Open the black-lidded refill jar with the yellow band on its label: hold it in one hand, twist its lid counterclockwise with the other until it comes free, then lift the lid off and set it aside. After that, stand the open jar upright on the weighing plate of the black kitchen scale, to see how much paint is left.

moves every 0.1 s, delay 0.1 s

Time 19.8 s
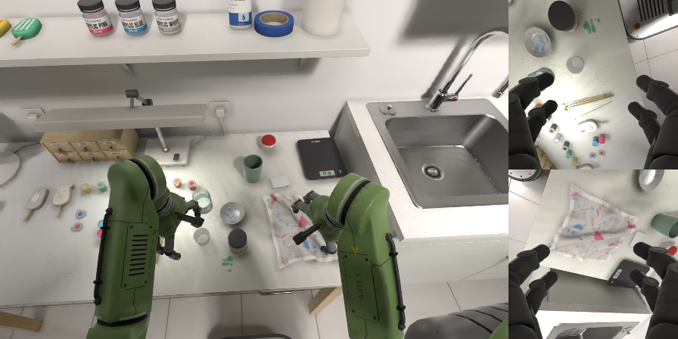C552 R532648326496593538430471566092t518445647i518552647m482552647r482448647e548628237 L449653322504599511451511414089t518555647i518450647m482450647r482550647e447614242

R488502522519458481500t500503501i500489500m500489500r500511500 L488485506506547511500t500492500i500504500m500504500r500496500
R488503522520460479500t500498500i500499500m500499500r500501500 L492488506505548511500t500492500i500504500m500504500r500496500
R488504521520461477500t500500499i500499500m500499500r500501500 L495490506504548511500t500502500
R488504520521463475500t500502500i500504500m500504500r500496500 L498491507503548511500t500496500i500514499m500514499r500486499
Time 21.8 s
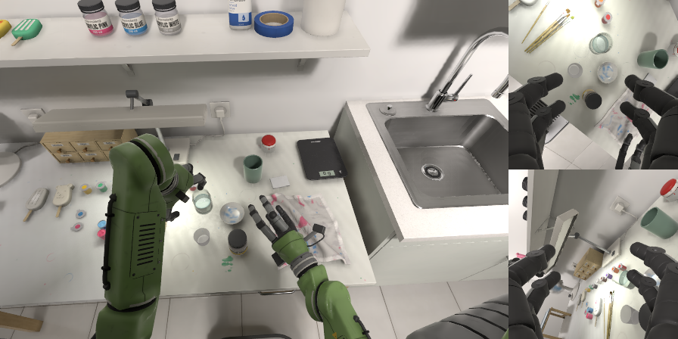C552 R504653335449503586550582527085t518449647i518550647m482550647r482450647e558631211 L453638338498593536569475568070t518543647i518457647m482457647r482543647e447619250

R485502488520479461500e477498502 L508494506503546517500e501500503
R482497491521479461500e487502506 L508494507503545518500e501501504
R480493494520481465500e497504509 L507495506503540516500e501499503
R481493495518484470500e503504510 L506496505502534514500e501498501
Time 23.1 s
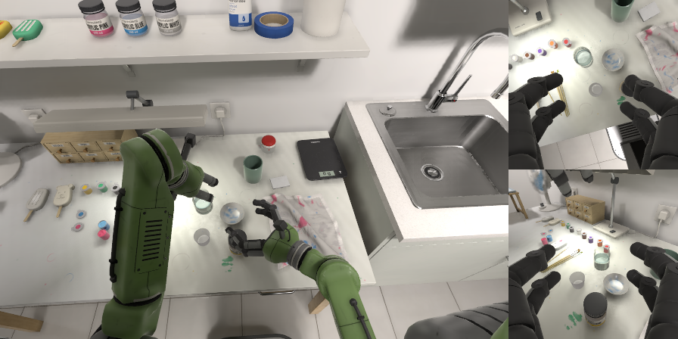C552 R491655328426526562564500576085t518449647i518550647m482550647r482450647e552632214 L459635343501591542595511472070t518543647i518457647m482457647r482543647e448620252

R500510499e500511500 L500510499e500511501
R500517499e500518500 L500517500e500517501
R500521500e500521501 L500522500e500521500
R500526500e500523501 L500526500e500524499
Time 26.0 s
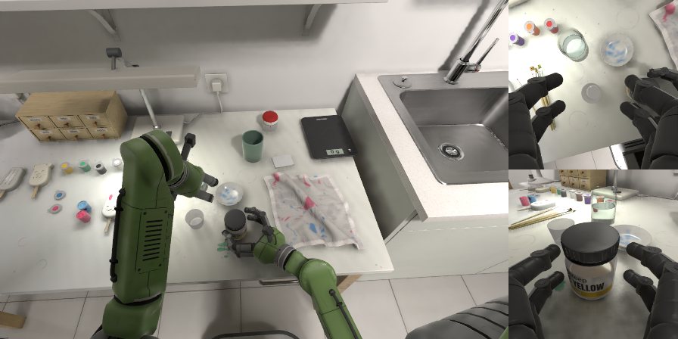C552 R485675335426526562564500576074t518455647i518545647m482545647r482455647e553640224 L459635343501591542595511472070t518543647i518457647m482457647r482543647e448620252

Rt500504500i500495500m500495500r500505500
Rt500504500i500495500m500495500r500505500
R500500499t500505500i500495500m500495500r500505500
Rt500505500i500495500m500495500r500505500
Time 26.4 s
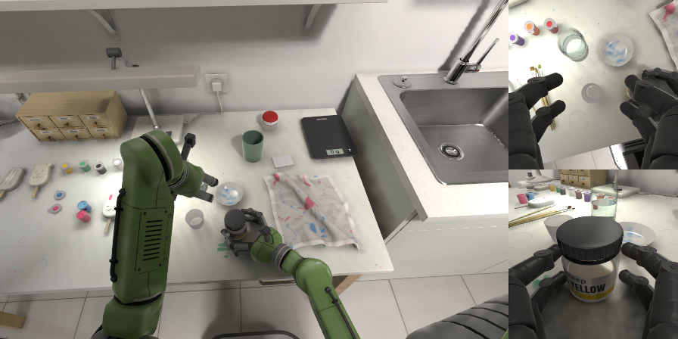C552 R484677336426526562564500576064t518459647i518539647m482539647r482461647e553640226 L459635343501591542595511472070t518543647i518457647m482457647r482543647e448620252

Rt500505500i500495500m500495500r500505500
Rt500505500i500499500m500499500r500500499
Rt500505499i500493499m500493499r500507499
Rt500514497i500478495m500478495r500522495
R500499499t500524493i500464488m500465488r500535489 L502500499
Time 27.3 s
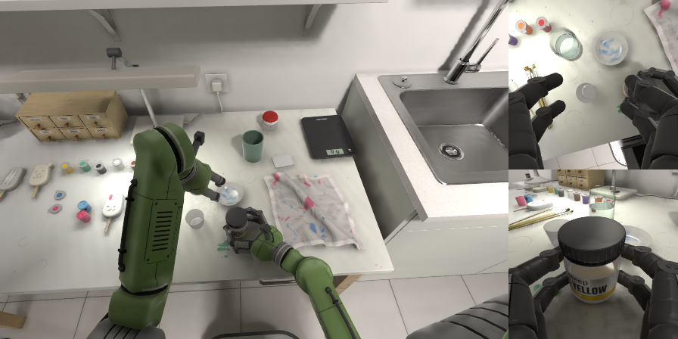C552 R485674336428526564566500575052t519466646i518534646m482533646r482466646e553639225 L464636344501593537595511470070t518543647i518457647m482457647r482543647e449618255

R512484517500505500500 L538505509488504501500
R514488520500505500500 L539506509488504501500
R515493519500505500500 L539509509488504501500
R513495517500505500500 L537512508488504501500
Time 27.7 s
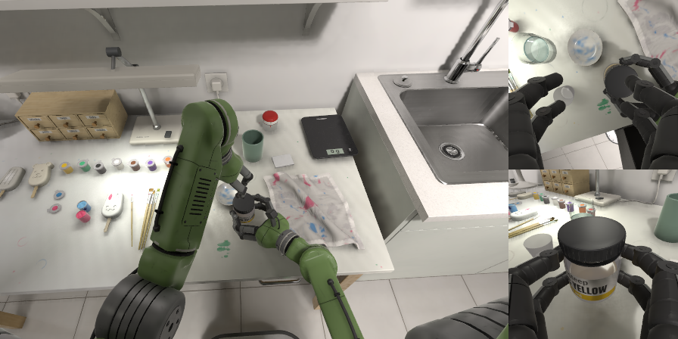C552 R490667344433526569572500570052t519466646i518534646m482533646r482466646e551640226 L481638347500598519592507463070t518543647i518457647m482457647r482543647e455612268

R510497513500504500500 L531514506489504500500
R507498508501503500500e498502503 L524516504491503500500e512488519
R503499503 L515516502493503500500e508489511
Re500500501 L507513501496502500500e503494507
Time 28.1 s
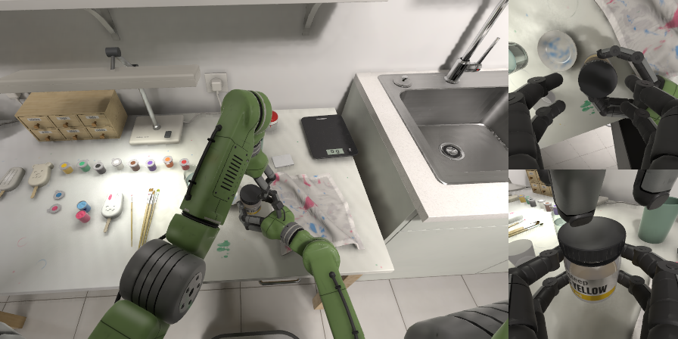C552 R494667349437526573575500566052t519466646i518534646m482533646r482466646e549641229 L494646349499600501590501457070t518543647i518457647m482457647r482543647e463604281

R499499499500500500500 L501508500e501499503
L499503499500500499500
R500499499 L499499499
hold
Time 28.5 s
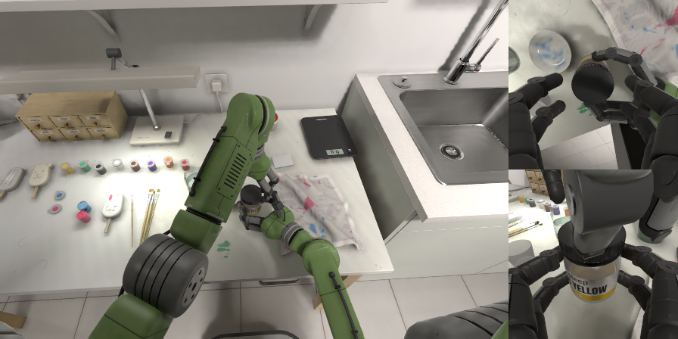C552 R494667350436526573575500566052t519466646i518534646m482533646r482466646e549641229 L494649350500600500590500456070t518543647i518457647m482457647r482543647e464604281

hold
hold
R499499499
L499499498
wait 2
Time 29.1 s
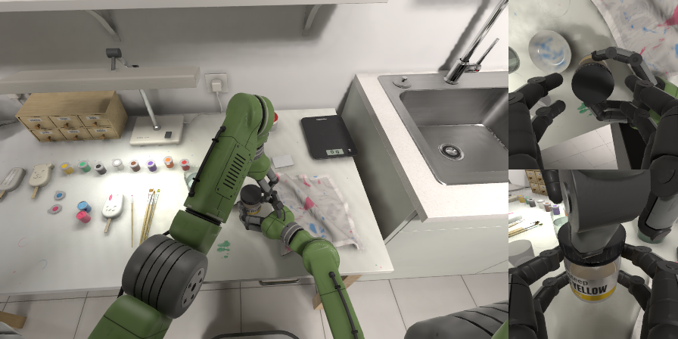C552 R494667350437526573575500566052t519466646i518534646m482533646r482466646e549641229 L494648349500600500590500456070t518543647i518457647m482457647r482543647e464604281

hold
L500503499t500495500i500504500m500504500r500496500
L499506499t500493499i500510499m500510499r500490499
L499508499t500499500i500502500m500502500r500498500
L499510499t500496499i500505499m500505499r500495499
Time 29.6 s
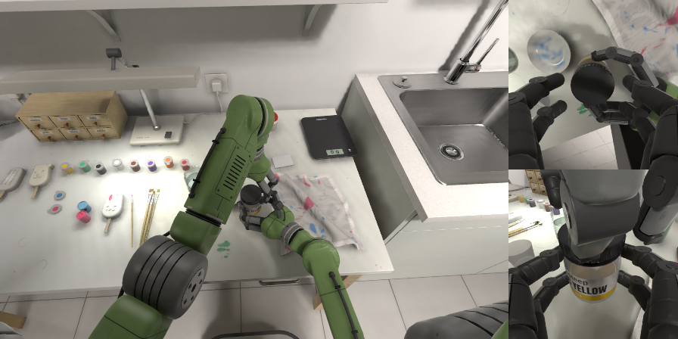C552 R494667350437526573575500566052t519466646i518534646m482533646r482466646e549641229 L494650349500600500590500456059t518538647i518463646m482463646r482537646e463606281

L499511499t500501500i500498500m500498500r500502500
L499509499t500498500i500503500m500503500r500497500
L499506500t500495500i500505500m500505500r500495500
L499504500t500495500i500505500m500505500r500495500
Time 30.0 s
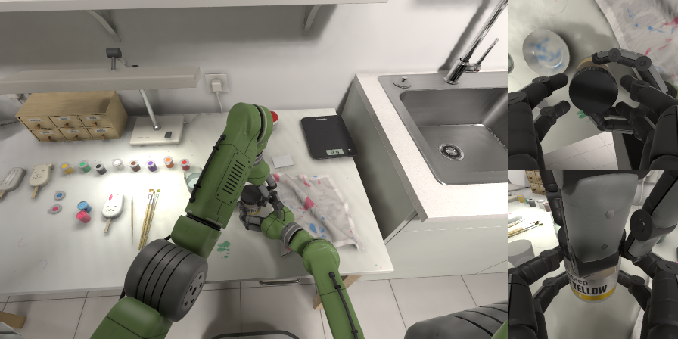C552 R494667350437526573575500566052t519466646i518534646m482533646r482466646e549641229 L494655349500600500590500456058t518538646i518463646m482463646r482537646e463608281

Lt500495500i500505500m500505500r500495500
Lt500495500i500505500m500505500r500495500
R500498499 Lt500500501i500505500m500505500r500501500
Lt500501500i500499500m500505500r500501500
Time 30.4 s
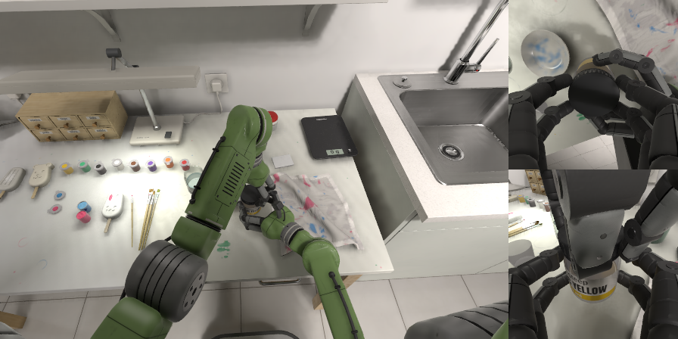C552 R494667350437526573575500566052t519466646i518534646m482533646r482466646e549641229 L494656350500600500590500456047t518532647i518469647m482471646r482532647e463609281

Lt500494499i500507499m500506499r500492499
Lt500482496i500520495m500518495r500476494
Lt500474492i500533488m500531488r500464487
Lt500473490i500536485m500534485r500464485
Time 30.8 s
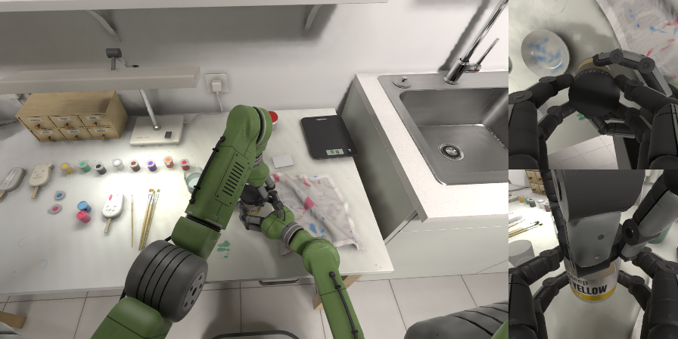C552 R494667350436526573575500566052t519466646i518534646m482533646r482466646e549641229 L494656350500600500590500456043t519529646i518470646m482473646r482528646e463609281

L500500499500499500500r500466486
L500500499500491500500t499476491
L499499499500481500500
L499499499500467500500
L499499499500454500500
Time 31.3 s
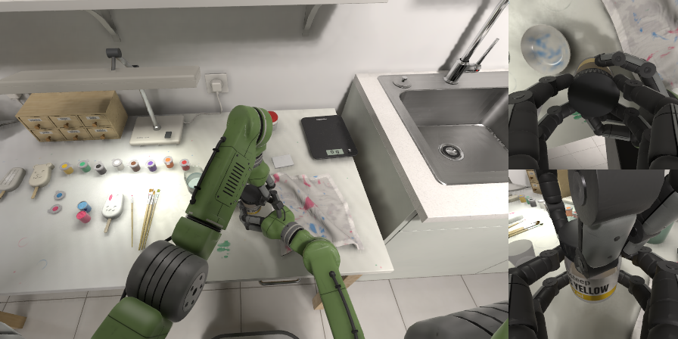C552 R494667350435526572574500567051t519467646i518534646m482535647r482467645e549641230 L494656350500600500597500474043t519530646i518471646m482473646r482528646e463610281

Ri500463487m500461486r500534490 L499499499500448500500
L499499499500447500500
L499500499500447501500
L499499499500447501500
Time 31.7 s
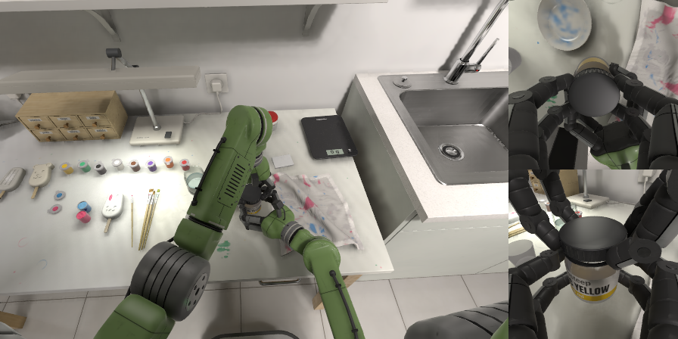C552 R494667350436526572574499567051t519467646i518534646m482534647r482467646e549641229 L494656349500600500592500538043t519530646i518471646m482474646r482528646e464613281

L499499499500448500500e500504501
Rm500463486r500535488 L498499499500449500500e500500500
L498499499500449500500e500499500
L498500499500449500500e500500501
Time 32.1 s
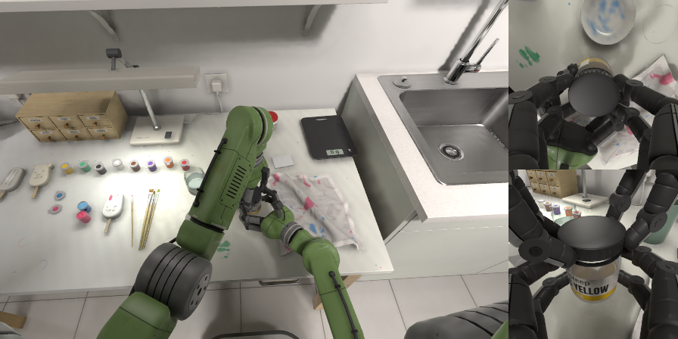C552 R494667350436527572575499566051t519466646i518533646m482534647r482466646e549641229 L494656349500600500529500596042t519530646i518471646m482473646r482528646e464615282

L498499499500449501500e500499501
L498499499500449501500e500499501
L498499499500448500500e500500501
R501500499 L498499499500448500500e500500501
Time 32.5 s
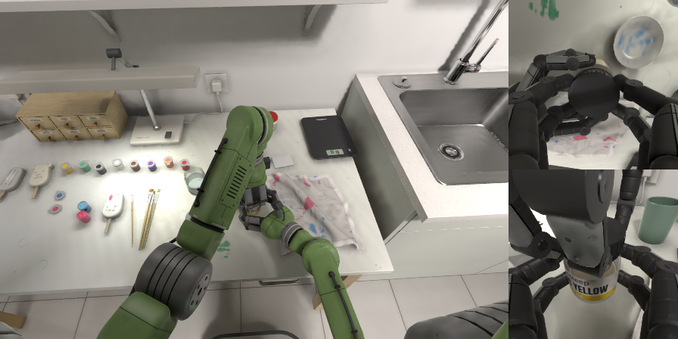C552 R494667350436527572575499566051t519466646i518533646m482533646r482466646e549641229 L494655350500600500462500593042t519529646i518471646m482473646r482528646e464615282

L498499499500449500500e500498501
L499499499500449500500e500498500
L499499499500449500500e500499501
L498499499500449500500e500499501
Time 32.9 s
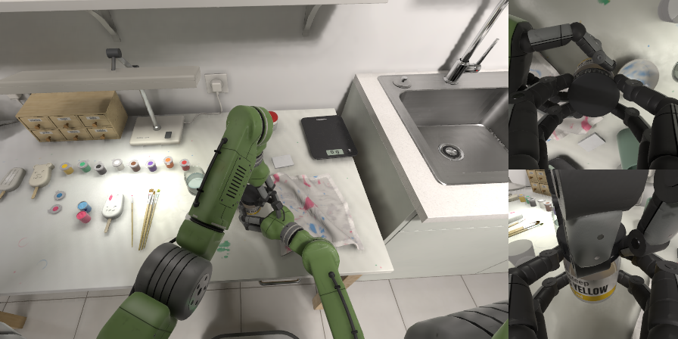C552 R494667349436526572575499566051t519466646i518533646m482533646r482466646e549641229 L494655350500600500405500530042t519529646i518471646m482473646r482528646e464615282

L498499499500449500500e500499501
L499499498500449500500e500499501
L499499498500449500500
Re500501500 L499499499500449500500e500499501
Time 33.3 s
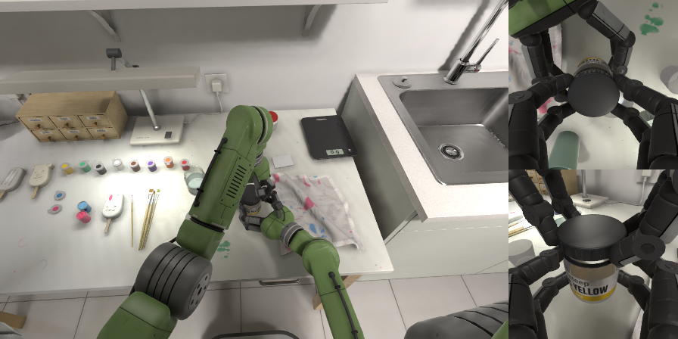C552 R494667349436526572575499566051t519466646i518533646m482533646r482466646e549641229 L494655350500600500411500454042t519529646i518471646m482473646r482528646e464616282

L499499499500448500500e500497501
L499499498500450500500e500498500
L499499498500456500500
L499498499500464500500e500500502
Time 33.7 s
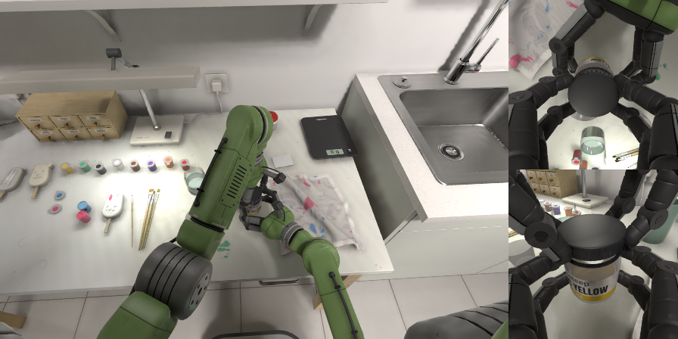C552 R494667349436526572575499566051t519466646i518533646m482533646r482466646e549641229 L494655350499600500467500406043t519529646i518471646m482473646r482528646e464616282

L499497499500479500500
L499495499500493500500
hold
L500498499i501535486m501533487r501466487
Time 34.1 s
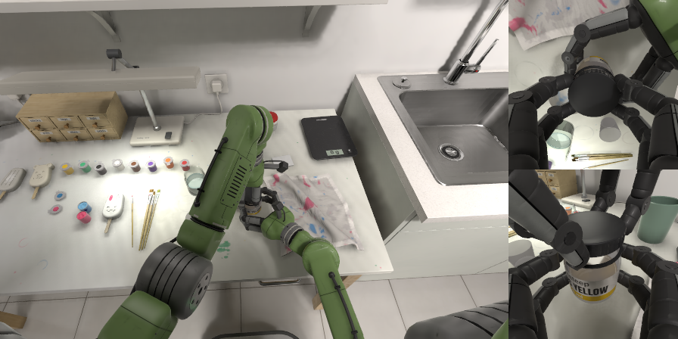C552 R494668350437526573575500566051t519466646i518533646m482533646r482466646e549641229 L494654350499600500493500400042t519529646i518471646m482473646r482528646e464615282

hold
hold
L500495499t499475491i501535486m501533486r501466487
Re500501500 L500491499i501535486m501533486r501466487e500491500
Re500502500 L499487499i501535486m501533486r501466487e499486500
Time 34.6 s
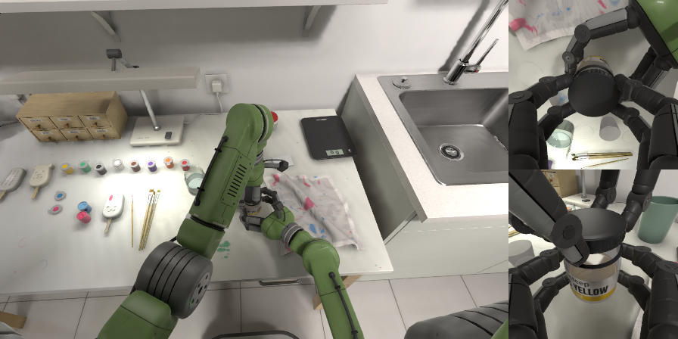C552 R494668350437526573575500566051t519466646i518533646m482533646r482466646e549641229 L494654350499600500492500400042t519529646i518471646m482473646r482528646e464615283

R500499500e500502500 L498485498i501535486m501533487r501466487e499484499
R504499505500502500500 L495483492i501535486m501533487r501466487
R509499511500504500500 L490485485i501535486m501533486r501466487
R515499518500506500500e498502504 L485498480500505500500i501535486m501533486r501466487e489498480
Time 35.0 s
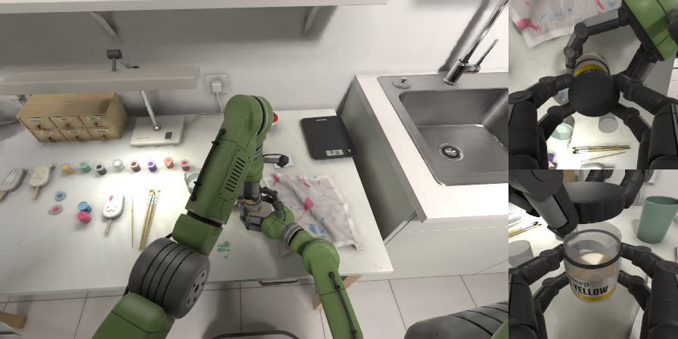C552 R496668351438526574577500564051t519466646i518533646m482533646r482466646e548642230 L492647347499600500492500400042t519529646i518471646m482473646r482528646e462608279

R521498524500508500500 L483514478500510500500i501535486m501533486r501466487
R526497530499510500500 L485524480499514500500i501535486m501533486r501466487
R530497534499512499500 L489530485499516500500i502535486m502533486r502466487
R533496536500512499500 L492537489500517500500i502535486m502533486r502466487
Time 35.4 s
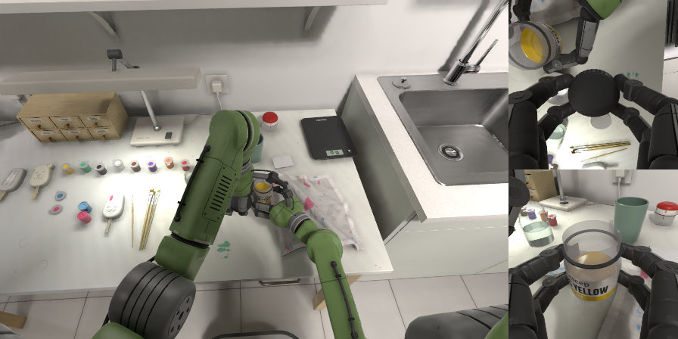C552 R506667364448527581584500554051t519466646i518533646m482533646r482466646e546644238 L486654339500600500476500403042t519529646i518471646m482473646r482528646e458614270

R534496535500512499500 L493542491500517500500i502535486m502533486r502466487
R534496534499512500500i501465487m501464486r501536489 L495544493500514500500i502535486m502533486r502466487
R534495534500512500500 L497543495500510500500i502535486m502533486r502466487
R534494533500512499500 L498535497500506500500i502535486m502533486r502466487
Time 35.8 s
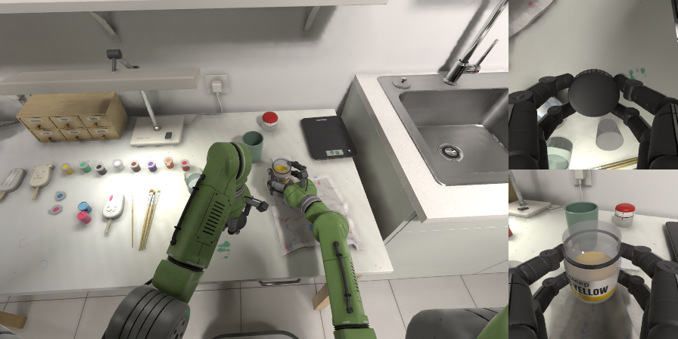C552 R521666380463527589592501539051t519466646i518533646m482533646r482466646e545644248 L483672336500600500454500411042t519529646i518471646m482473646r482528646e455624265

R534495533499512499500 L499527498i502535486m502533487r502466487
R534495534500511500500 L500517499i502535486m502533487r502466487
R534496533500510500500 L500508499t499481494i501528491m501526491r501474491
R535497534499510499500 L500502499t500494499i501510498m501509498r501491498
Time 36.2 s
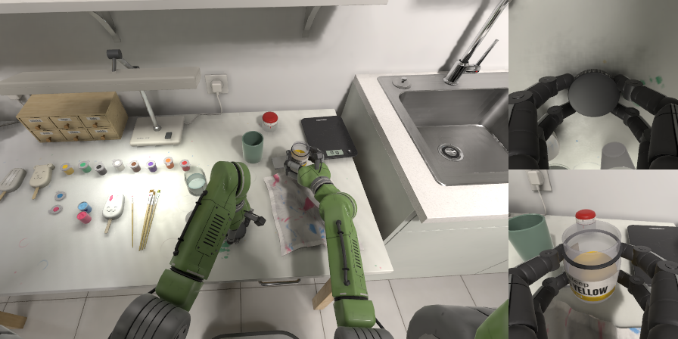C552 R537664395477527593597500523051t519466646i518533646m482533646r482466646e546642261 L483683336500600500451500413042t519529646i518471646m482473646r482528646e455627264

R534498535499510499500i501465488m501464487r501536489 Lt500501500i500499500m500499500r500500501
R533500536500509500500i501465488m501464487r501536489 Lt500501500i500499500m500499500r500501500
R531504536500507500500i501465488m501464487r501536489 Lt500501500i500499500m500499500r500501500
R528507538500505499500i501465488m501464487r501536489 Lt500502500i500499500m500499500r500502500
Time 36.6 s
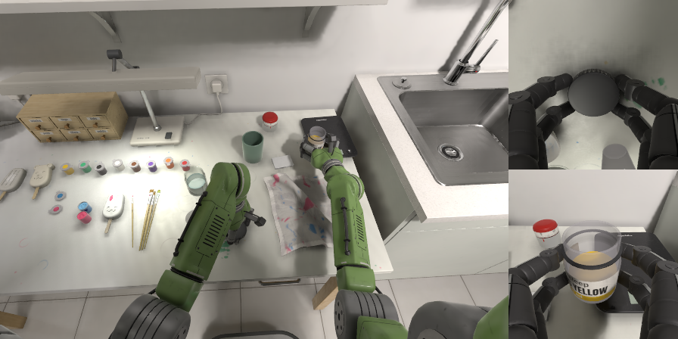C552 R552664411490528595599500511051t519466646i518533646m482533646r482466646e549639277 L483683336500600500451500413047t519532646i518469646m482471646r482530646e455628264

R524508539i501465487m501464486r501536488 L499501498t500505500i500494500m500493500r500506500
R520509535i501465487m501464486r501536488 L499495498t499512500i500487500m500485500r500513500
R516510530i501465488m501464487r501536489 L499487498t499515500i500482500m500480500r500518500
R511508521499501500500i501465488m501464487r501536489 L498475499t499509500i500489500m500487500r500511500
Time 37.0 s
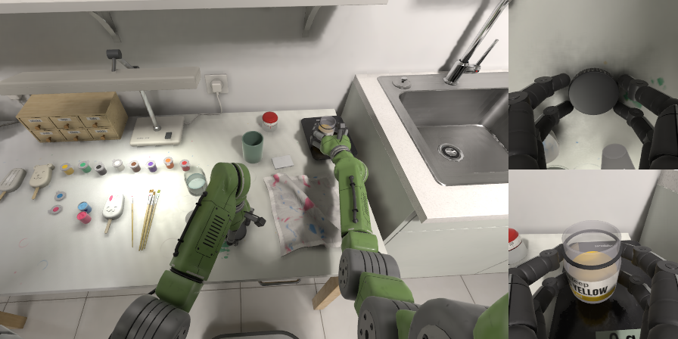C552 R561668425493528596600500508051t519466646i518533646m482533646r482466646e553635291 L483682335500600500451500413058t519538646i518463646m482465646r482536646e455627264

R507505513i501465488m501464487r501536489 L496468497502500500500t500502500i500497500m500496500r500504500
R503506505i501465488m501464487r501536489 L492461495507500499500
R500506500i501465488m501464487r501536489 L488458493512500497500
R499506499i501465488m501464487r501536489 L482459491515500496500r500499500e487496470
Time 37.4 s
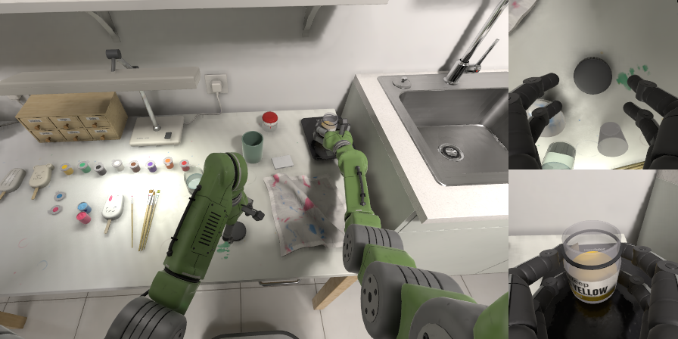C553 R565672432494529596600500507051t519466646i518533646m482533646r482466646e555630300 L481667334501600508451507413076t519546646i518454646m482454646r482546646e452623257

R499504499i501465488m501464487r502536489 L478463490515500497500e486497467
Ri502465488m502464487r502536489 L475470490514500497500
R499500499i502465488m502464487r502536489 L475477490512500498500
Ri502465488m502464487r502536489 L479485491508500499500
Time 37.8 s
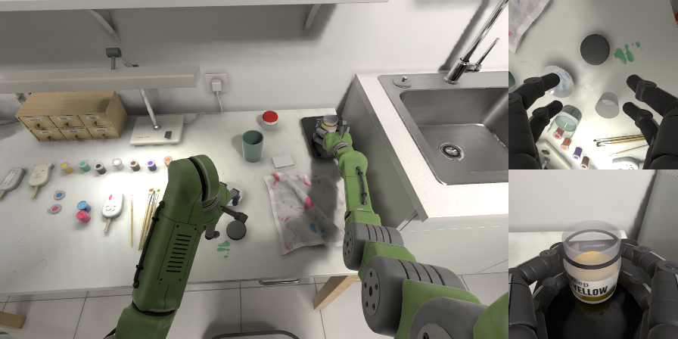C552 R565673433494528596600500507051t519466646i518533646m482533646r482466646e555630301 L473652332506596527452527417075t519545646i518454646m482454646r482546646e448622247

Ri502465488m502464487r502536489 L485492494505500499500
Ri502465488m502464487r502536489 L492497497503500499500
Ri502465488m502464487r502536489 L497499499
Ri502465488m502464487r502536489
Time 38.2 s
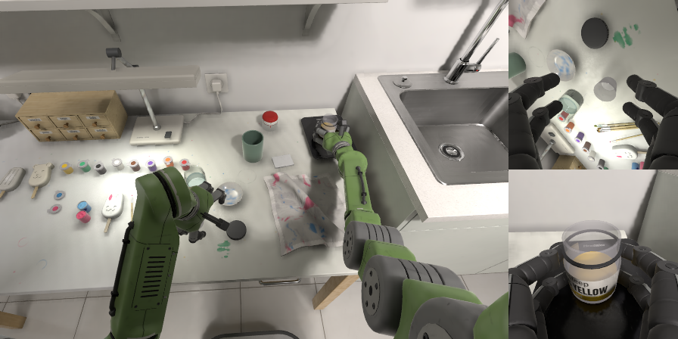C552 R565673433494529596600500507051t519466646i518533646m482533646r482466646e555630301 L466647329508593536452536420075t519545646i518454646m482454646r482546646e446623239

Ri502465488m502464487r502536489
Rt499519495i501473492m501472491r501528493
Rt500506499i500490498m500490498r500510499
Rt500499500i500500501m500501500r500500501
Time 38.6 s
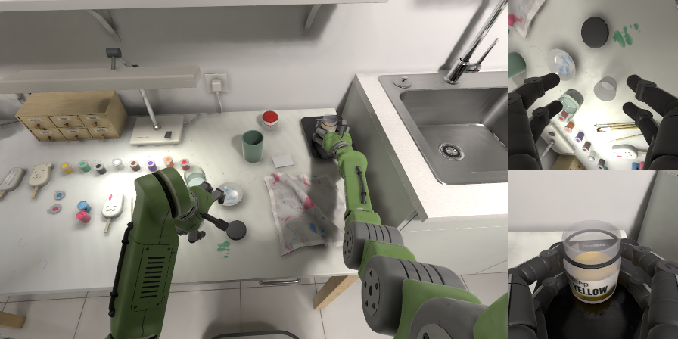C552 R565673433494529596600500507052t519466646i518533646m482533646r482465646e555630301 L466647330508593536452536420075t519545646i518454646m482454646r482546646e446623239

Rt500499500i500501500m500501500r500499500
R499499499t500499500i500501500m500501500r500499500
Rt500499500i500501500m500501500r500499500
R500499498t500495500i500505500m500505500r500495500
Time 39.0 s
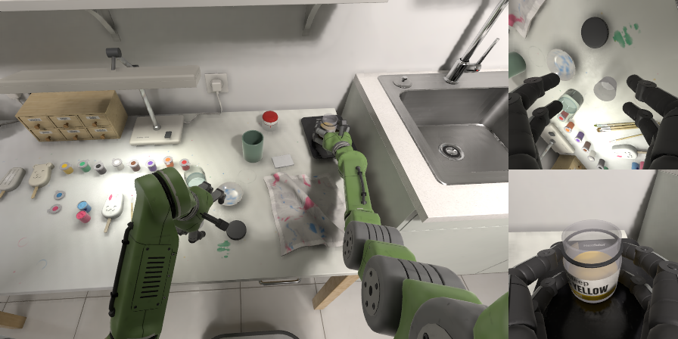C552 R565673433494529596600500507057t519463646i518536647m482536647r482463647e555630301 L466647329508593536452536420075t519545646i518454646m482454646r482546646e446623239

R500497494t499488500i500512500m500512500r500488500
R500495489t499485500i500516500m500516500r500485500
R501493481t500484500i500517500m500517500r500484500
R502490473t500490500
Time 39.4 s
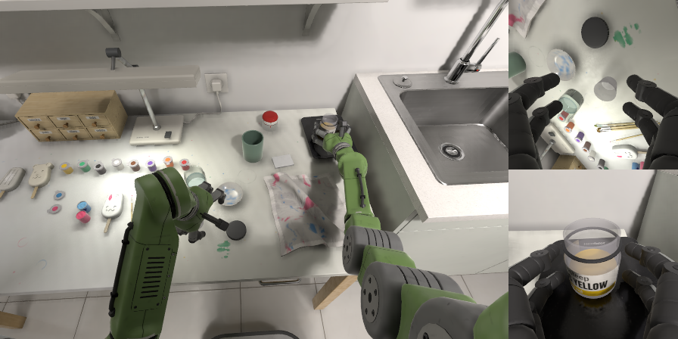C552 R565672430494529596600500507084t518449647i518550647m482550647r482450647e555633295 L466647329508593536452536420075t519545646i518454646m482454646r482546646e446623239

R502487465
R502485461
R502485463
R501486469
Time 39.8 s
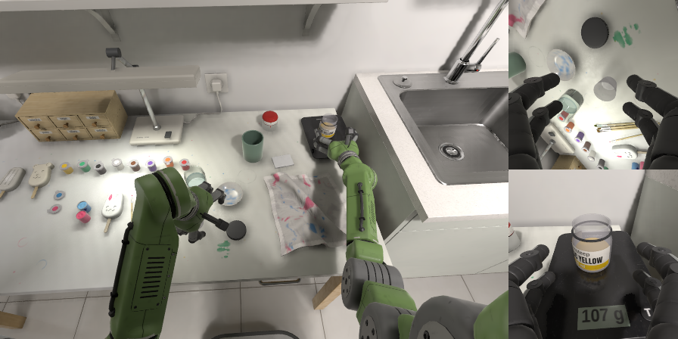C552 R566667415494529595600500506100t518442647i518558647m482558647r482442647e552640278 L466647329508593536452536420075t519545646i518454646m482454646r482546646e446623239

R500489477
R501492484
R500496492
hold
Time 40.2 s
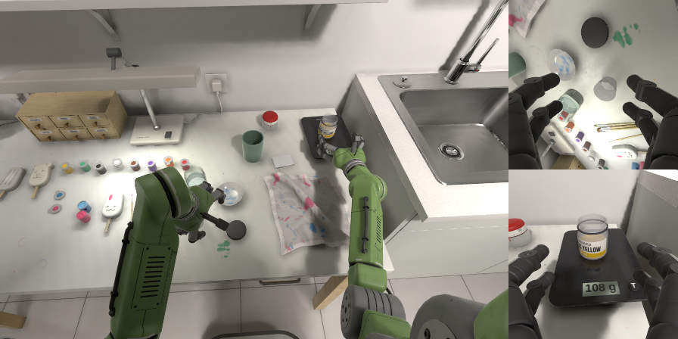C552 R567663406494529596600500506100t518442647i518558647m482558647r482442647e551641271 L466647330508593536452536420075t519545646i518454646m482454646r482546646e446623239

hold
R500499499
hold
hold
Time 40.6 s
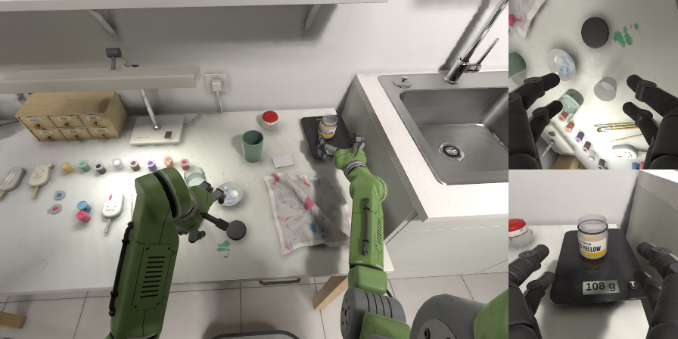C552 R567663405494529596600500507100t518442647i518558647m482558647r482442647e551641271 L466647330508593536452536420075t519545646i518454646m482454646r482546646e446623239

hold
hold
hold
hold
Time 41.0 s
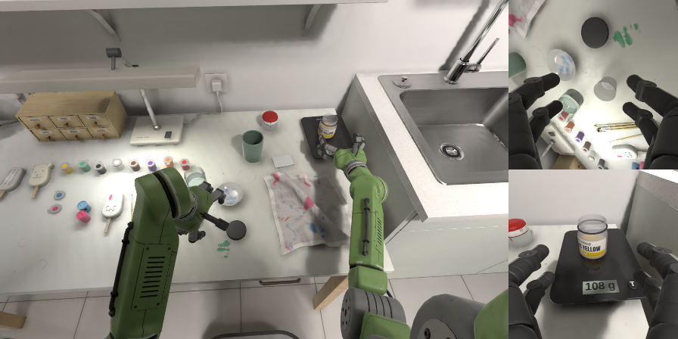C552 R567663405494529596600500507100t518442647i518558647m482558647r482442647e551641271 L466647330508593536452536420075t519545646i518454646m482454646r482546646e446623239

done
